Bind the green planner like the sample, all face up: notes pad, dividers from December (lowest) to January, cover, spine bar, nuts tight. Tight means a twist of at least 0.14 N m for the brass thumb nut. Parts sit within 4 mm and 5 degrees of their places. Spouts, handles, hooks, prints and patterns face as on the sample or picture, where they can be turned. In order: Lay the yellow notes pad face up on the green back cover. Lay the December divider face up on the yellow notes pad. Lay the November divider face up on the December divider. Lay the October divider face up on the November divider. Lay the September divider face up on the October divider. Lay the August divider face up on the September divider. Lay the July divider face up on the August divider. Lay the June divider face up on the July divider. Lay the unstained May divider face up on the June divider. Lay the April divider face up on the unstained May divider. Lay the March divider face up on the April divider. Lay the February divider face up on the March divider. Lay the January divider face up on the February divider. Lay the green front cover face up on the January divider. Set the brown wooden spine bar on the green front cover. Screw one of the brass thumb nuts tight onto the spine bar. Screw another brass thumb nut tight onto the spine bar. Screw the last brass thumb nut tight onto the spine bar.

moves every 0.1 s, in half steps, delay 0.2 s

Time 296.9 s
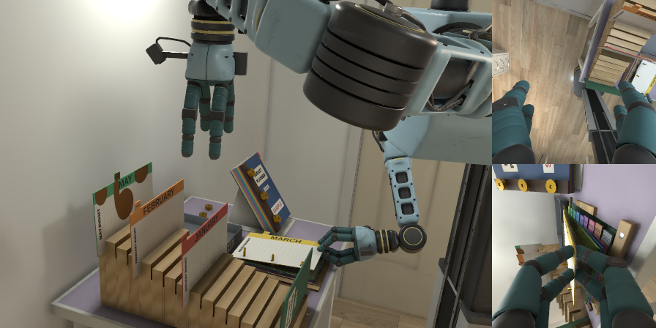C519 R558653527405527516526596494000t519494629i519506630m481506630r481495631e602576561 L489550420500600500511500599112t519566631i519434631m481434631r481566631e527514356

Rt500514493i500475484m500474484r500526483
Rt500505498i500491496m500491496r500510496
Rt500499500i500501500m500501500r500499500
Rt500497500i500503500m500503500r500497500
Rt500495500i500504499m500504499r500495500
Rt500493500i500506499m500505499r500492499
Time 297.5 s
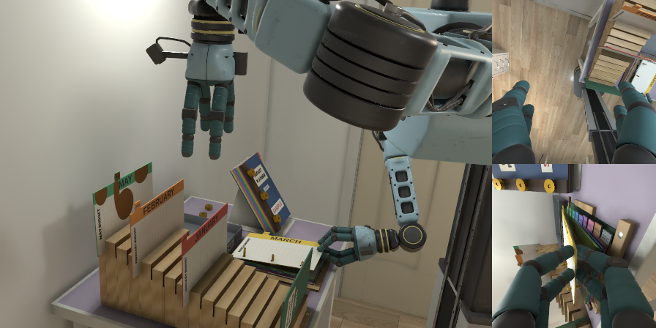C519 R558653527405527516527596493000t519493630i519508631m481509631r481493631e602576562 L489550420500600500511500599112t519566631i519434631m481434631r481566631e527514356

Rt500495501i500505500r500493500
Rm500503500r500496500
Rt500499501i500503501
Ri500504501
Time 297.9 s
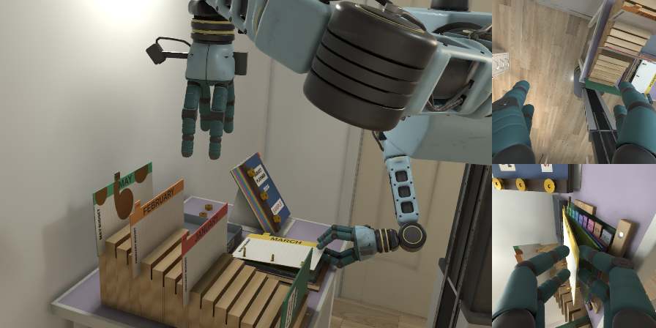C519 R558653527405528516527596494010t519486630i519512630m481513630r481486631e602576562 L489550420500600500511500599112t519566631i519434631m481434631r481566631e527514356

hold
R506498500i500505501
R511498496i500505501
R523498492i500505502
R530498489
R538490487503498501500
R537480485505496502500i500499499
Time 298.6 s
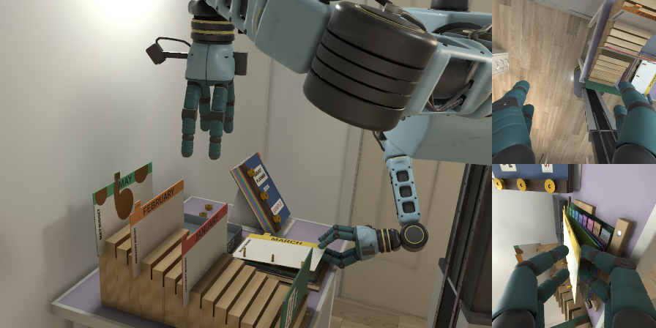C519 R560653527405528516527596494013t519486631i519515631m481514631r481486631e602576562 L489550420500600500511500599112t519566631i519434631m481434631r481566631e527514356

R531458485511490507500i500498499
R519438487517484511500i500498499
R502414493522478516500e492468543
R484400497527472518500i500499500e482458557
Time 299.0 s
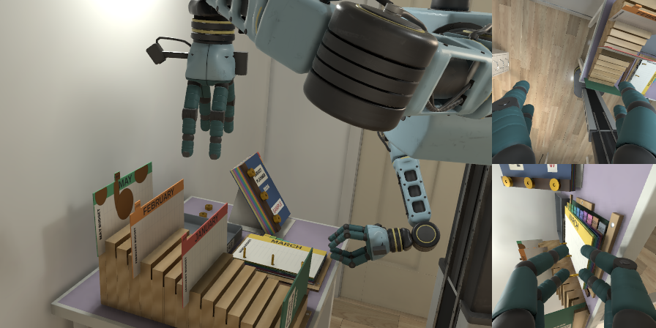C519 R566650524405526514526597497014t519486631i519516631m481514631r481486631e605575561 L489550420500600500511500599112t519566631i519434631m481434631r481566631e527514356

R465390502531470521500e474446566
R450386503533468522500e471438569
R438384505533468522500
R434384504533468522500
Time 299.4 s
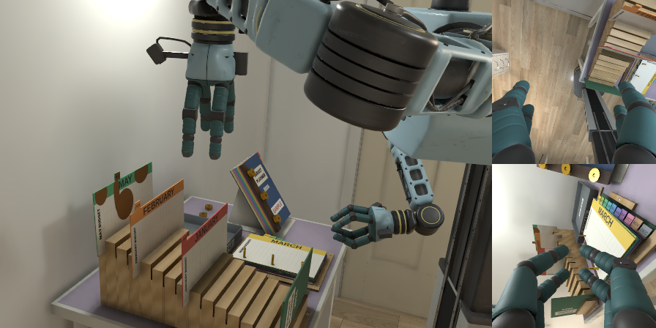C519 R564634523401517503517597514013t519486631i519515631m481514631r481486631e603568570 L489550420500600500511500599112t519566631i519434631m481434631r481566631e527514356

R432384505531468523500
R430384505531468523500
R429384503531468523500
R429384503531468523500
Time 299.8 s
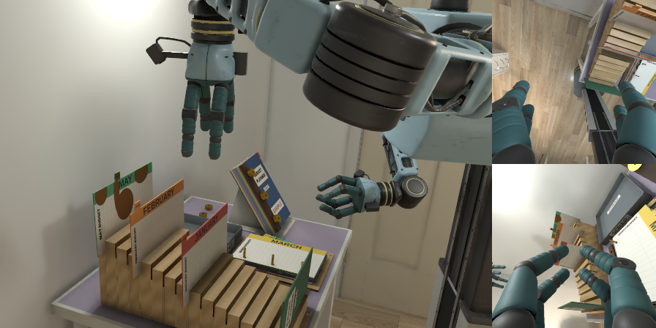C519 R553614523401506487501594535013t519486631i519515631m481514631r481486631e598555582 L489550420500600500511500599112t519566631i519434631m481434631r481566631e527514356

R429384503531466523500
R430384505531466523500
R430384505533468522500
R429390503533468522500
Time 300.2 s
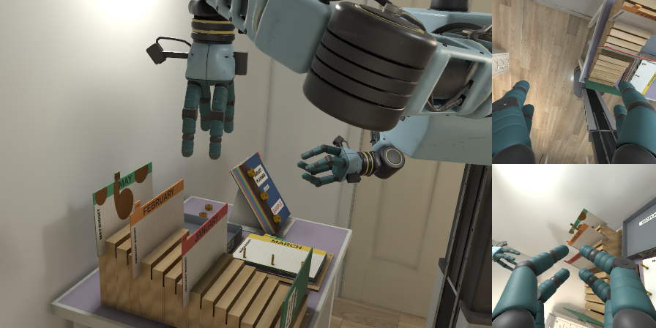C519 R540594524405499469482585550013t519486631i519515631m481514631r481486631e595536590 L489550420500600500511500599112t519566631i519434631m481434631r481566631e527514356

R428406500531468523500
R427430498531468521500
R424462495531468521500
R420488494533470520500
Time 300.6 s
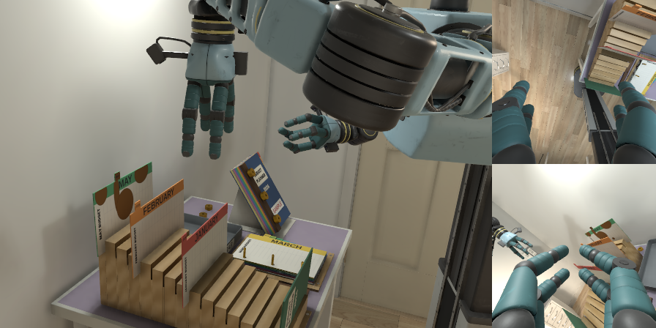C519 R528576524413495450462571559013t519486631i519515631m481514631r481486631e595516591 L489550420500600500511500599112t519566631i519434631m481434631r481566631e527514356

R415510494533470520500
R415520492533470520500
R414524490533470520500
R414524490532470519500
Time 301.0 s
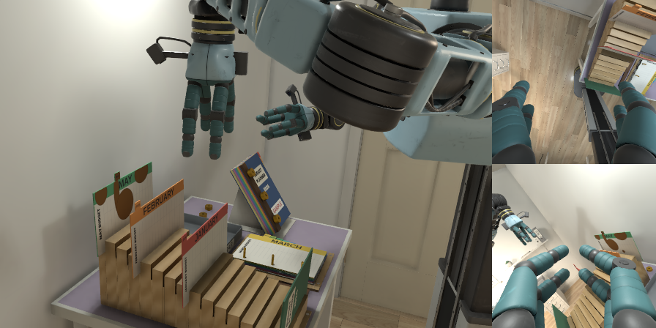C519 R514572523425496434442553562013t519486631i519515631m481514631r481486631e594516591 L489550420500600500511500599112t519566631i519434631m481434631r481566631e527514356

R412524490532472519500
R412526490532472519500
R412526490532472519500
R411526488534472518500e421560479
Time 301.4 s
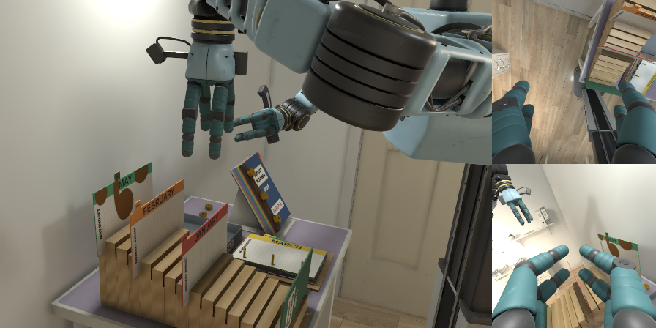C519 R500576520439501420426534557013t519486631i519515631m481514631r481486631e588529591 L489550420500600500511500599112t519566631i519434631m481434631r481566631e527514356

R415526487534472518500
R419528486534472518500
R432534488529476515500
R445544487524480513500
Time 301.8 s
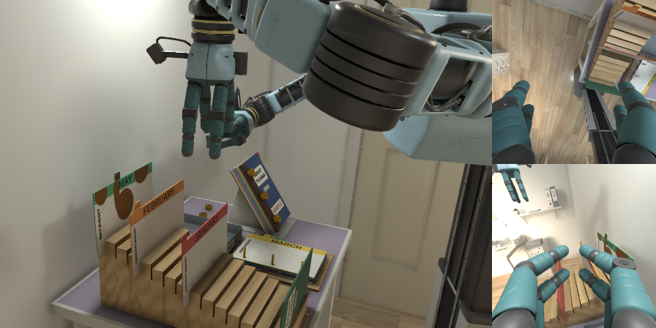C519 R484581519453510412413515548013t519486631i519515631m481514631r481486631e576541588 L489550420500600500511500599112t519566631i519434631m481434631r481566631e527514356

R464558489515488507500
R482570489508494506500
R492574490
R498570488
